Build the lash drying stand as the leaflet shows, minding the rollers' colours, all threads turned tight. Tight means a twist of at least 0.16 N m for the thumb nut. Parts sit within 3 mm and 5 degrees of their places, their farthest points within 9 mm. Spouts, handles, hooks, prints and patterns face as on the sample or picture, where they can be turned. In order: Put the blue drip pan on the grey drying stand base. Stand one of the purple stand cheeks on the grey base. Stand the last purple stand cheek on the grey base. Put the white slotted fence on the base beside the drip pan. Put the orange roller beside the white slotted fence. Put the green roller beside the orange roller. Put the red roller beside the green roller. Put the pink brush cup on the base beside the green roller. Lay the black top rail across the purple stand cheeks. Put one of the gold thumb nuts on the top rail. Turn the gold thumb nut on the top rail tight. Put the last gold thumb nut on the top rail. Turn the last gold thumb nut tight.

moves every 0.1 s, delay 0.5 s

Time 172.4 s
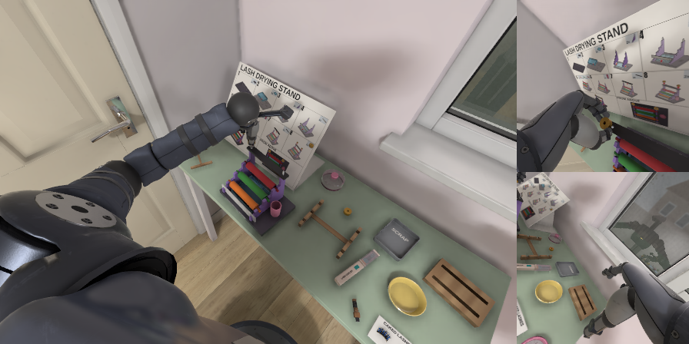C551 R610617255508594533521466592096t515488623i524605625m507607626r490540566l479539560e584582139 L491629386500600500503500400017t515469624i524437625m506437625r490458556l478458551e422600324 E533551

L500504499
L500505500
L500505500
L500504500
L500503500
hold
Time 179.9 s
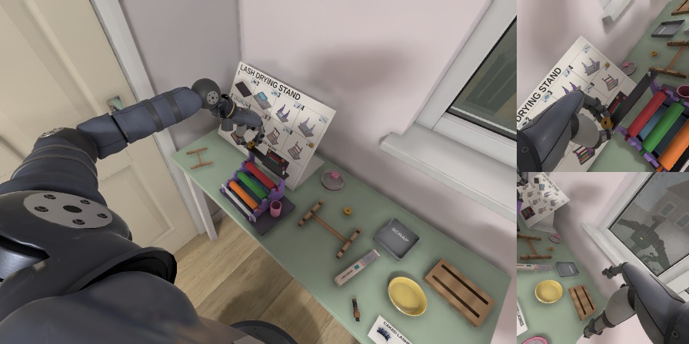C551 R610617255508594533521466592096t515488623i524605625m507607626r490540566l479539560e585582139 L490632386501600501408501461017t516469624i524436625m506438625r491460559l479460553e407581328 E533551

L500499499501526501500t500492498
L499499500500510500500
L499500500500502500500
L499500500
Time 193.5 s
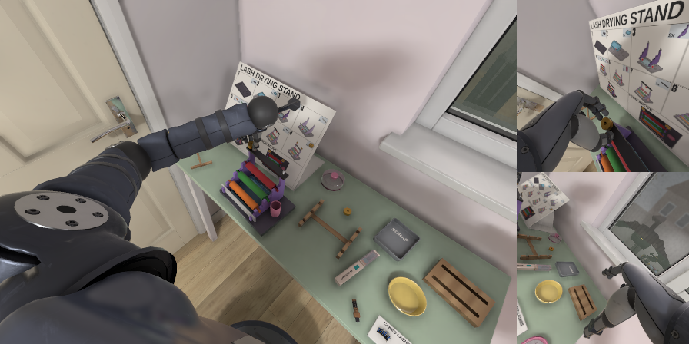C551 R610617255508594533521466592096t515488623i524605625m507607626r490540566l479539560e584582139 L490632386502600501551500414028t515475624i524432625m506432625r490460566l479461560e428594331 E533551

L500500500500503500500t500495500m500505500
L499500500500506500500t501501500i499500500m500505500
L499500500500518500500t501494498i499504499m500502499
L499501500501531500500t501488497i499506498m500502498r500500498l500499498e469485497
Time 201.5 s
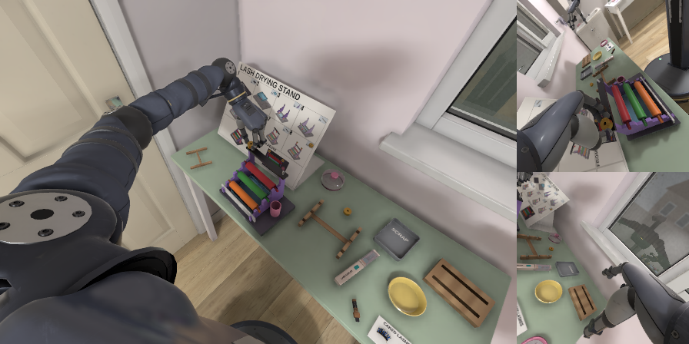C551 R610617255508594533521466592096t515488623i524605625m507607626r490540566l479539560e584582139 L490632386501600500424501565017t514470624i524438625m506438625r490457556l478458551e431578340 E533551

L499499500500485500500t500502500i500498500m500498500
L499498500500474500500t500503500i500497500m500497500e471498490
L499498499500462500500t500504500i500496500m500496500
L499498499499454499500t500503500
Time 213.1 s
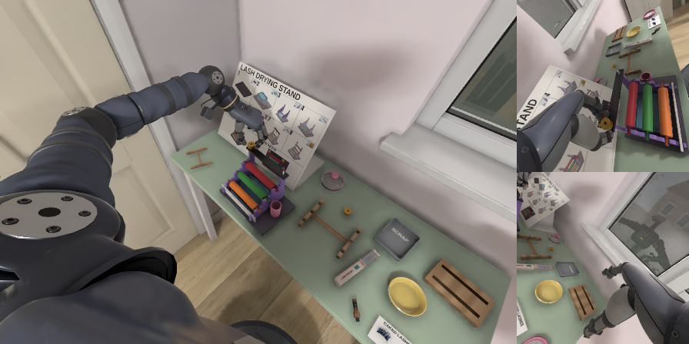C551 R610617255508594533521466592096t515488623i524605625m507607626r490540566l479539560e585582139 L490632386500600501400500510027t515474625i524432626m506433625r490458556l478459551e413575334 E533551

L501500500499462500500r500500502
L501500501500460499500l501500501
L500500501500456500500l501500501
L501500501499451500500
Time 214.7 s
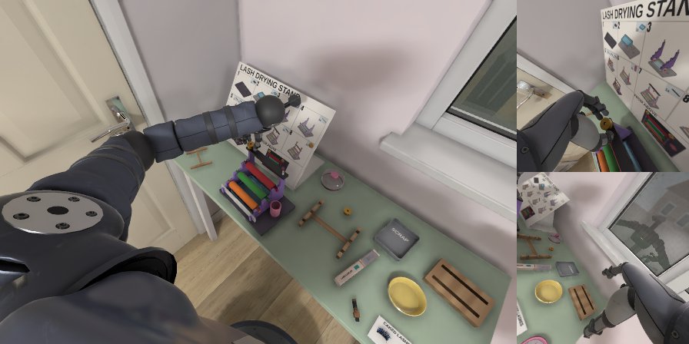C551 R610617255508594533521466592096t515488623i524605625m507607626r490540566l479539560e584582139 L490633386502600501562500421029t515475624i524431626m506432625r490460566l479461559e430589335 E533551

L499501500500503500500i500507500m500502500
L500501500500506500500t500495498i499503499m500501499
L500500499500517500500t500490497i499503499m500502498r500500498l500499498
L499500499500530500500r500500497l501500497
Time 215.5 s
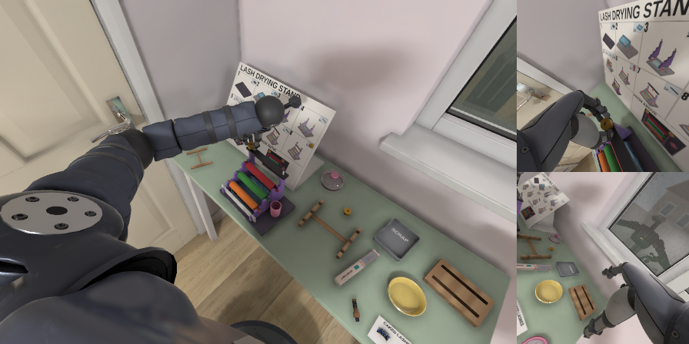C551 R610617255508594533521466592096t515488623i524605625m507607626r490540566l479539560e584582139 L491633386501600501558500419019t515472625i524438626m506437626r490460566l479461559e429588335 E533551

L500500500501546500500r500500497l500500498
L499499500500541499500l500500498
L499499500500538499500r500499497l500499498e492484500
L499500501500536500500
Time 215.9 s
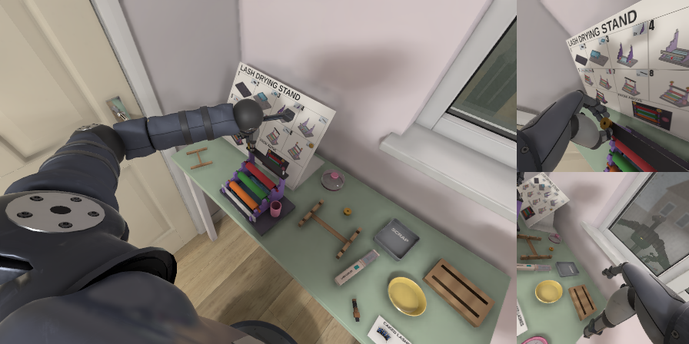C551 R610617255508594533521466592096t515488623i524605625m507607626r490540566l479539560e585582139 L491633386501600500505500400018t516470624i524437626m506436625r490460563l479460556e415582332 E533551

L499500501500535500500
L500500501500535499500t499491497r499499499l500499499
L500499501501536499500
L500499501501538500500
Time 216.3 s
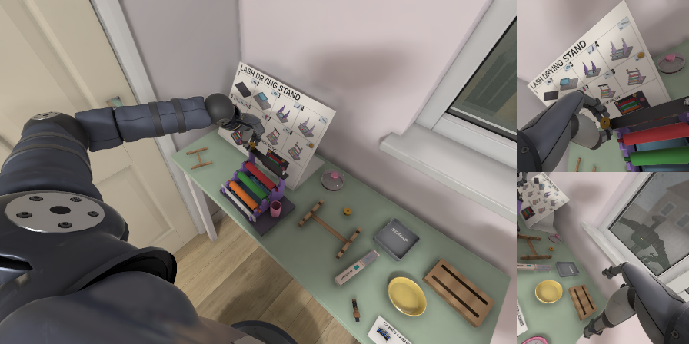C551 R610617255508594533521466592096t515488623i524605625m507607626r490540566l479539560e584582139 L490633385500600500440501420017t516469624i524437626m506436625r491460559l479460553e404573329 E533551

L500499500501542500500r500499499
L500499500501546500500
L501499500501547500500
L501500500501544501500
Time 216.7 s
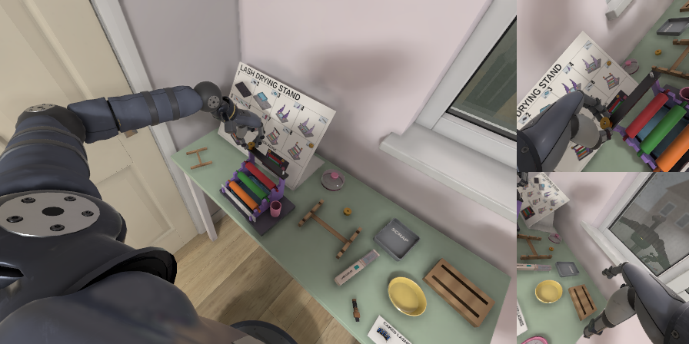C551 R610617255508594533521466592096t515488623i524605625m507607626r490540566l479539560e584582139 L490633386501600500407501462017t516469624i524437626m506436625r490459557l479459552e405571330 E533551

L501499500500530501500
L500499500500512501500
hold
hold
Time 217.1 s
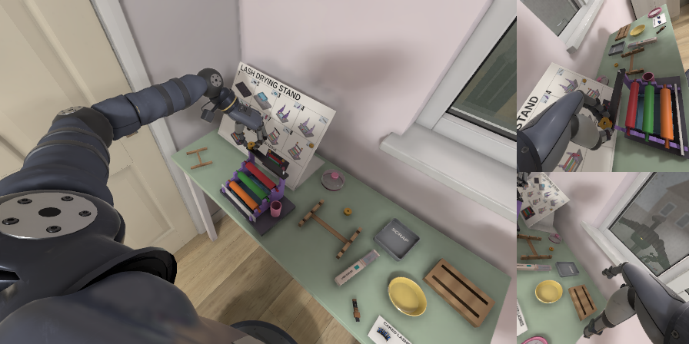C551 R610617255508594533521466592096t515488623i524605625m507607626r490540566l479539560e585582139 L490633386501600501403501524018t516469624i524437625m506436625r490458556l478458551e416575335 E533551

L499499500500500500500
hold
Lt499494499i499504499m500503499
L500500500500498500500t500499500i500501500m500501500
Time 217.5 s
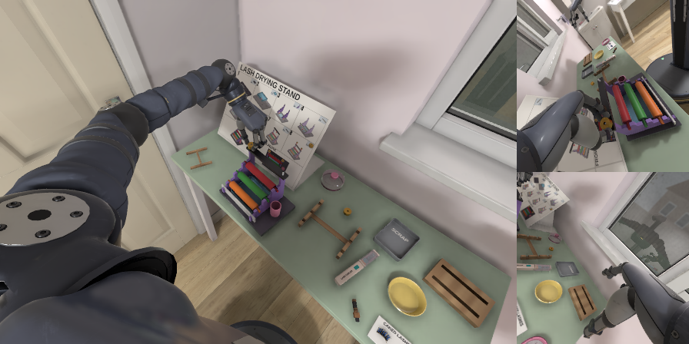C551 R610617255508594533521466592096t515488623i524605625m507607626r490540566l479539560e584582139 L490633386501600500423501563018t516469624i524437625m506436625r490458556l478458551e429576340 E533551

L500500500500492500500t500501500i500499500m500499500
L500499500500481500500t500502500i500497500m500497500e478497493
L499498499500470500500t500503500i500496500m500496500
L499497499500459500500
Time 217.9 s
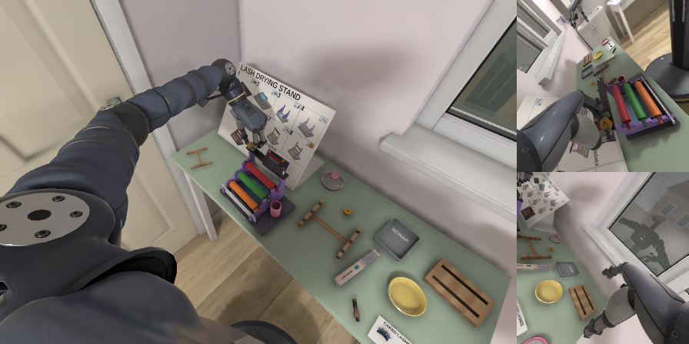C551 R610617255508594533521466592096t515488623i524605625m507607626r490540566l479539560e584582139 L490633386501600500423501563018t515469624i524437625m506436625r490458556l478458551e430576340 E533551

L499497499500454499500i500497500r500501502l500501502
L500498499500457499500t500501500r500501504l501502503
L501500499499461499500t500501500l501503504
L501500500499463499500r500501506l500501505
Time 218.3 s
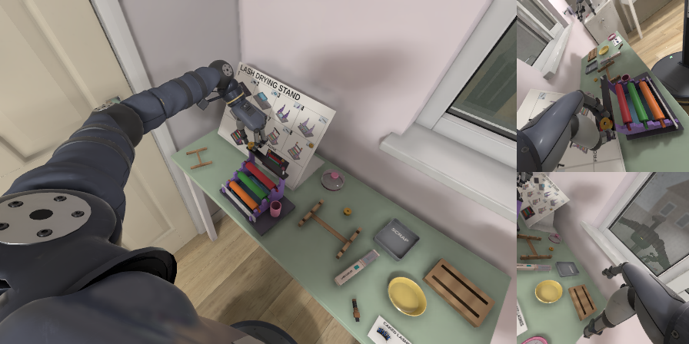C551 R610617255508594533521466592096t515488623i524605625m507607626r490540566l479539560e584582139 L490633386501600500414501551022t515472624i524435626m506435625r490458556l478458551e425576339 E533551

L500501500499465500500t500501500
L500500499499466500500r500501504l500500503
L500500499500465499500m500499500r500500502
L501500500500463499500r500500502l501500501
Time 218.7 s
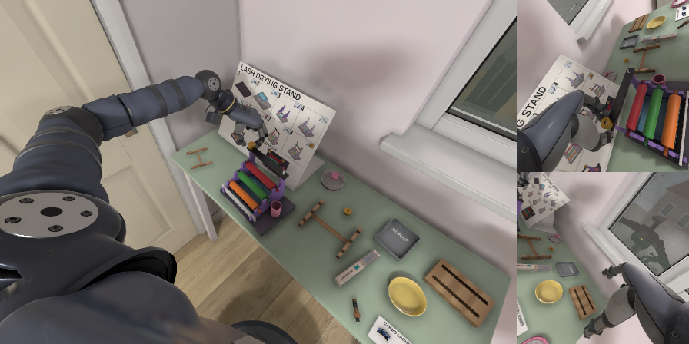C551 R610617255508594533521466592096t515488623i524605625m507607626r490540566l479539560e585582139 L490632386500600501400501491027t515474624i524431626m506432625r490459558l478459553e409573332 E533551

L501500501500461500500l501500501
L501499501499457500500
L500500501499452500500l500500501
L500500501500449500500
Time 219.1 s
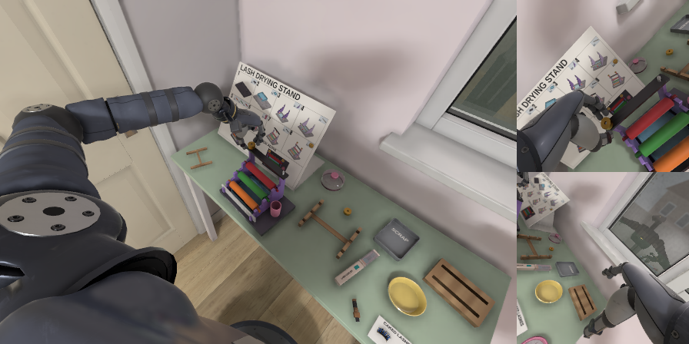C551 R610617255508594533521466592096t515488623i524605625m507607626r490540566l479539560e585582139 L490632386500600500419500441028t515475624i524431626m506432625r490460564l478460558e404570329 E533551

L500500501500448500500e541521513
L500501500499451500500
L501503500499456501500
L501504500499470501500
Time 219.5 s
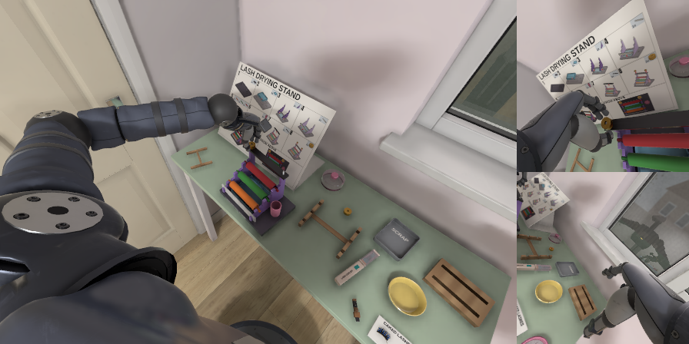C551 R610617255508594533521466592096t515488623i524605625m507607626r490540566l479539560e585582139 L490632385501600500466501406029t515475624i524431626m506431625r490460566l479461559e407575330 E533551

L500502500499487501500
hold
hold
hold
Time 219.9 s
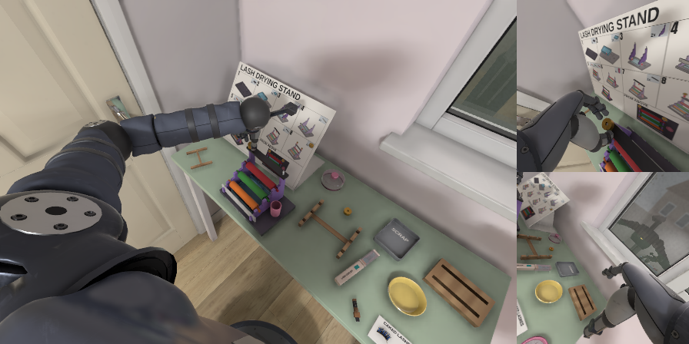C551 R610617255508594533521466592096t515488623i524605625m507607626r490540566l479539560e584582139 L490632386503600501540500408029t515475624i524431626m506431625r490460566l479461560e422584335 E533551

hold
Lt500495500i500506500m500506500
L500500500500501500500t500490500m500511500
L500500500500503500500i500506500m500507500
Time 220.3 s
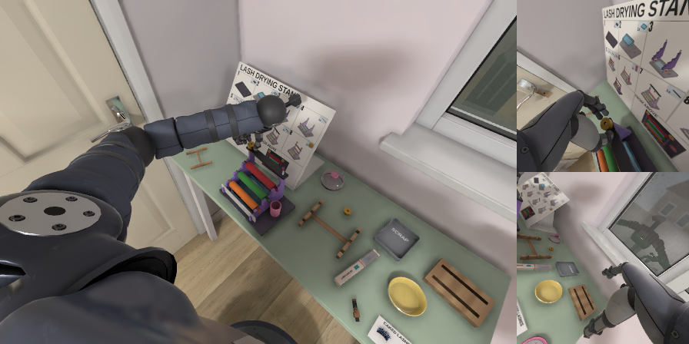C551 R610617255508594533521466592096t515488623i524605625m507607626r490540566l479539560e584582139 L490633386501600501563500422029t515475624i524431626m506431625r490460566l479461560e430587336 E533551

L499500499500507500500t500502500i500506500m500501500
L499500499500518500500t501490497i499507498m499506497r500500499l500500499
L499500500500531500500t502477491i498512495m499512494r500500497l500500497
L499500500500540500500t503469487i497514494m499514493l501500497e464482493
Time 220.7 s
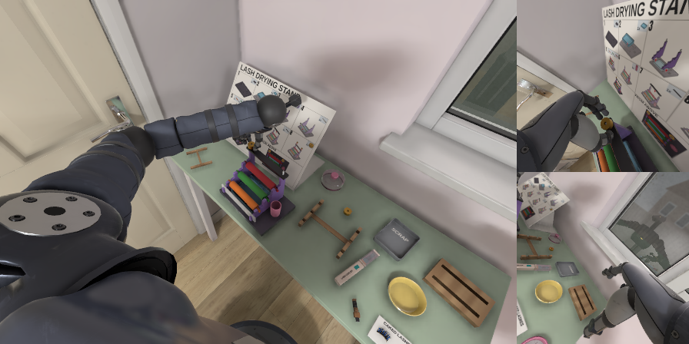C551 R610617255508594533521466592096t515488623i524605625m507607626r490540566l479539560e584582139 L490633386501600501563500422027t515474624i524432626m506432625r490460566l479461560e430587336 E533551

L499500500501544500500t503467486i497515494m500514494r500500497
L500499499501545500500r500500497l501499498
L500499499501546500500i497516494m500514493l501500498
L500500500500546500500t502469487r500500497l500500498
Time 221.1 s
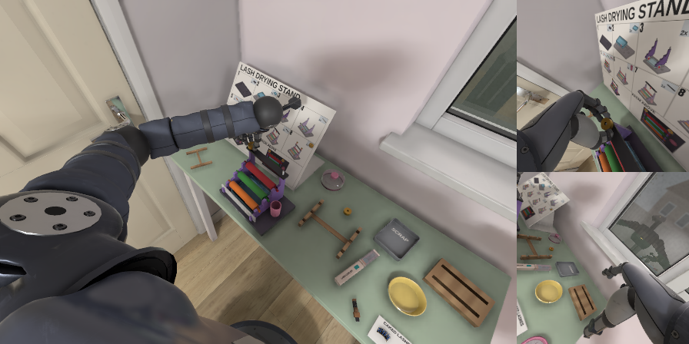C551 R610617255508594533521466592096t515488623i524605625m507607626r490540566l479539560e584582139 L490633386501600501551500414019t516472625i524438626m506438625r490460566l479461559e427586335 E533551

L500500500500544499500r500500497l500500498
L499500500500540499500e489481499
L499500500500536499500r500499497l500499498
L499500500500534500500
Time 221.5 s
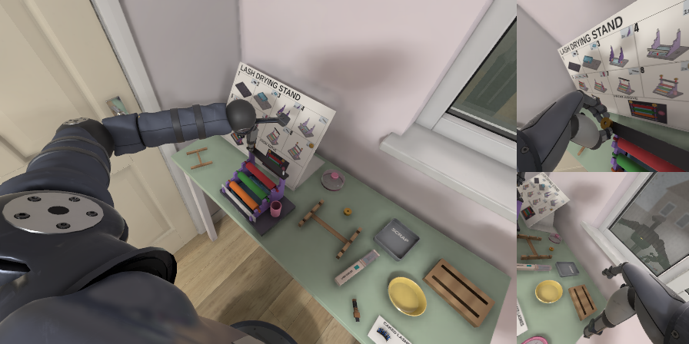C551 R610617255508594533521466592096t515488623i524605625m507607626r490540566l479539560e585582139 L490633386500600501490501400016t516469624i524438625m507438625r490460562l479460556e412578332 E533551

L500500500501531500500
L500499500500525499500r499499499l500499499
L500499500500514499500t502471487i497516494l500499499
Lt501477491i498512496m499511495r499499499l500499499
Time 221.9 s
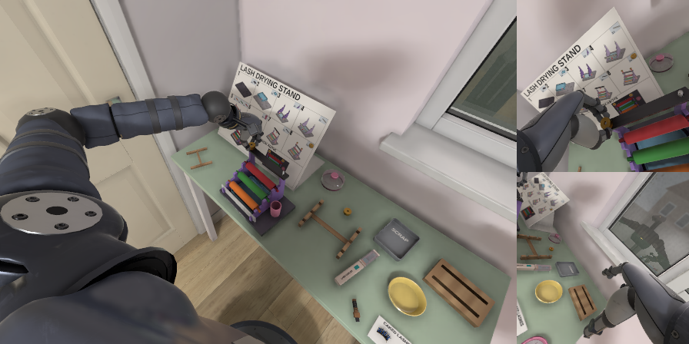C551 R610617255508594533521466592096t515488623i524605625m507607626r490540566l479539560e585582139 L490633386500600500432501427016t515469624i524438625m507438625r490460559l479460554e404570330 E533551

L500499500500501500500t501475490i498513495m499512495r500498499
Lt502472488i497515494m499514493
Lt502470487i497516494m499515493
hold
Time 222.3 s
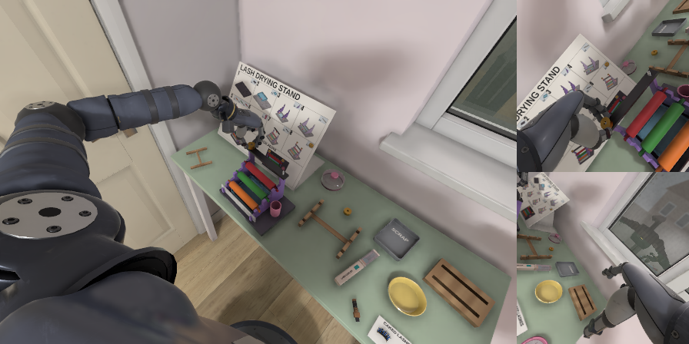C551 R610617255508594533521466592096t515488623i524605625m507607626r490540566l479539560e584582139 L490633386501600501407501464016t516469624i524438625m507438625r490459557l479459552e405569331 E533551

Lt502471487
Lt502472488
L500498500t502470487
hold
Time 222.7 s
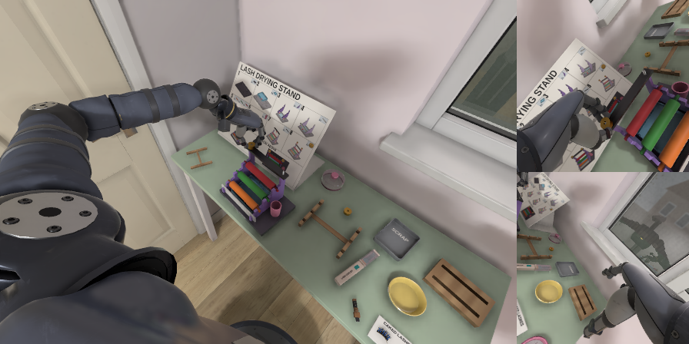C551 R610617255508594533521466592096t515488623i524605625m507607626r490540566l479539560e584582139 L490633386501600501405501468015t515468624i524437625m506438625r490457556l478458551e406570331 E533551

hold
L500499500500504500500
L500499500500509500500
L500499500500515500500
L500499500500521500500
L500499500501524500500
L501499499501524500500
L500499499500524501500
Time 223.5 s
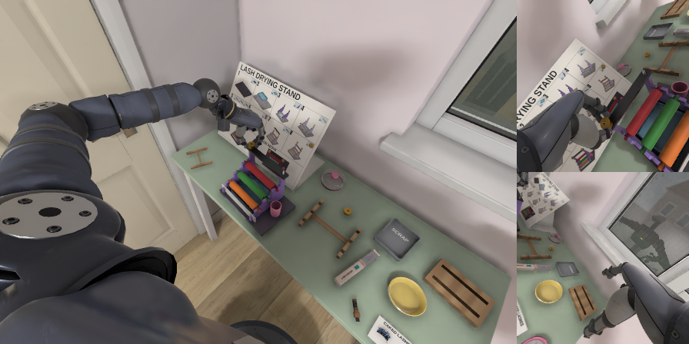C551 R610617255508594533521466592096t515488623i524605625m507607626r490540566l479539560e585582139 L490633386501600501405501469015t515468624i525437625m505438625r490457556l478458551e406570331 E533551

L500499500500523501500t498470487i496517494
L500500500500518500500
L500500499500512500500t497471487i496519493
Lt498474489i497518493m501510495
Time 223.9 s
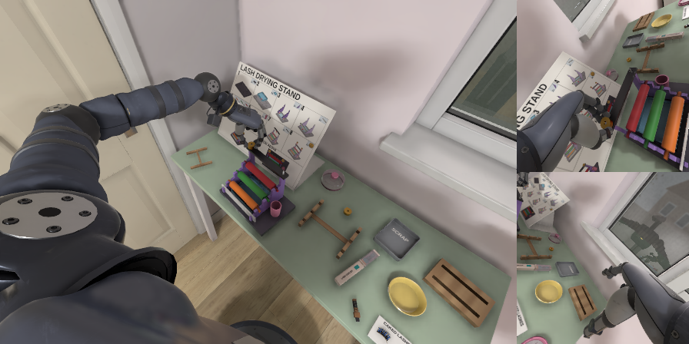C551 R610617255508594533521466592096t515488623i524605625m507607626r490540566l479539560e584582139 L490633386502600501400502498015t517468624i525437625m505439625r490457556l478458551e410573333 E533551

L499500499500502501500t498471487i497520492m501511494
hold
hold
L500500499500508500500t498471487m501511495
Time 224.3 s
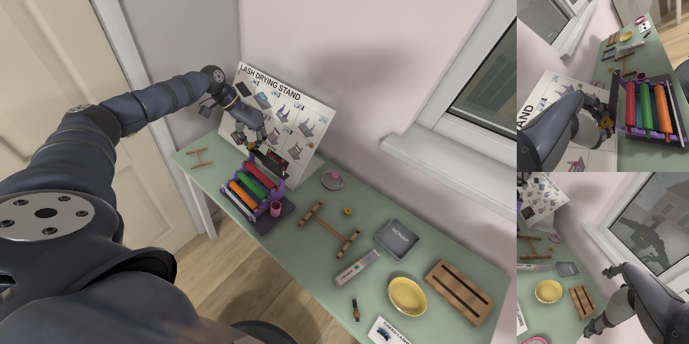C551 R610617255508594533521466592096t515488623i524605625m507607626r490540566l479539560e584582139 L490633386502600500405502530014t517468624i524436626m505440624r490457556l478458551e418575336 E533551

L499500499500514500500e513498506
L499500499500510500500
L499501499500504501500
L498501499t508474489i496523492m499510496
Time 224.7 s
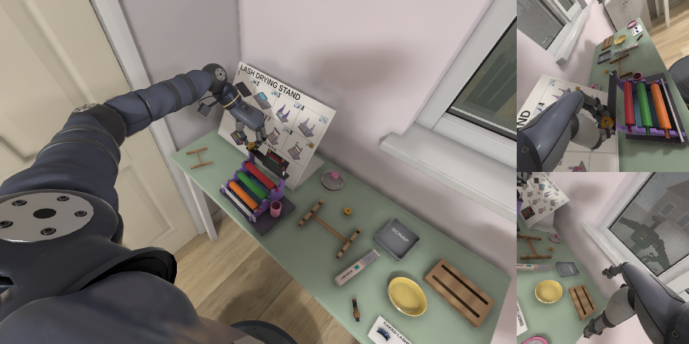C551 R610617255508594533521466592096t515488623i524605625m507607626r490540566l479539560e584582139 L490633386501600501406501535014t517468624i525436626m505441624r490457556l478458551e420575337 E533551

Lt511481492i498513496m498510496
L497500500500500500500t509484493m498513494
Lt507492497i500500501m499511495
Lt505499501i500498502m500508497r500499499l500499499
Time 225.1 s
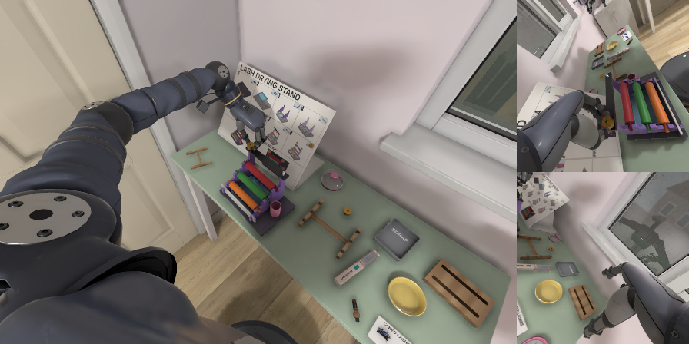C551 R610617255508594533521466592096t515488623i524605625m507607626r490540566l479539560e584582139 L491632386502600501412502547009t508463622i525437625m507443624r490457556l478458551e423575338 E533551

Lt505504503i501496503m500506499
L499501500t504505503i501494502m500503498
Lt504514505i501490503m500499500r500503510l501503509
hold
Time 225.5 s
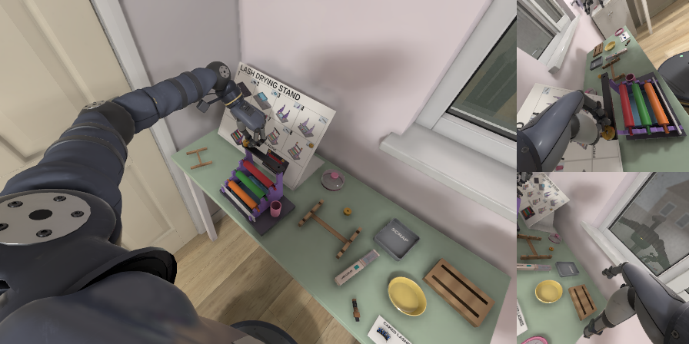C551 R610617255508594533521466592096t515488623i524605625m507607626r490540566l479539560e585582139 L490633386501600501412501548000t511450618i522453620m506443624r490457556l478458551e424575339 E533551

L499500500t504515505
Lt504516505r500501503l500501503
L497502501t504516505i501498501
Lt504517505i501498501r500500501
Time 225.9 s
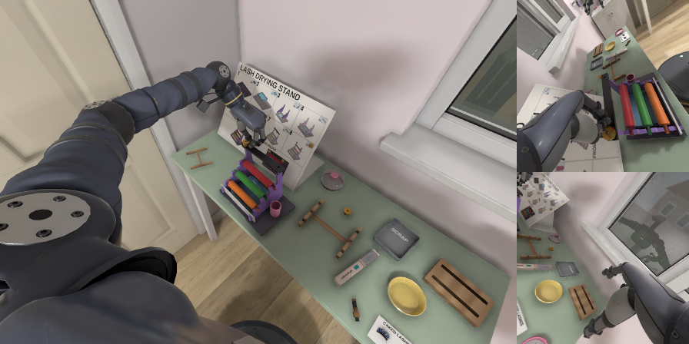C551 R610617255508594533521466592096t515488623i524605625m507607626r490540566l479539560e584582139 L490632386501600501412501548000t511451619i522451623m506443625r490456555l478457550e423575339 E533551

Lt505518505
Lt505518505
Lt506518504i501498500
Lt506518503
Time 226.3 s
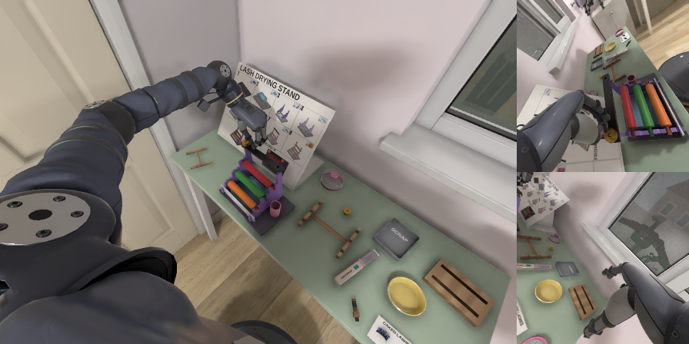C551 R610617255508594533521466592096t515488623i524605625m507607626r490540566l479539560e584582139 L491632386502600501412501548000t513456621i523443625m506442625r490459565l479461559e423575339 E533551

Lt506523502i500492500m500494500
Lt507529501i500485500m500489500
Lt507529500i501483500
Lt508527499i500484500
